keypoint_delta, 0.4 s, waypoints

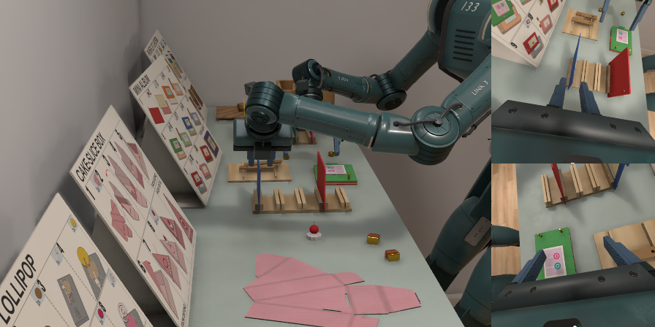R 148 533 1869, 0 76 -65, -100 0 1, 110. L 23 468 1579, -3 72 70, 100 2 2, 26. Base. Camera 597, 0 29 96, 100 2 0

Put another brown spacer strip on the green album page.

R374497541503501502503501496 L500500500 B500500500
